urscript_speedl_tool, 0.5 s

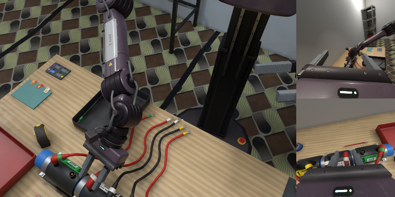R -157 725 287, -48 68 -55, -76 0 65, 42. L 240 410 361, -100 7 -2, 1 39 92, 110. Camera 875, 0 79 61, 100 0 0

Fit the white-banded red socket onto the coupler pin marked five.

speedl(in_tool([-0.016, 0.001, 0.051, 0.00, 0.00, 0.00]), a=5) # right
rq_move(158) # right
speedl(in_tool([0.000, 0.000, 0.000, 0.00, 0.00, 0.00]), a=5) # left
rq_move(0) # left
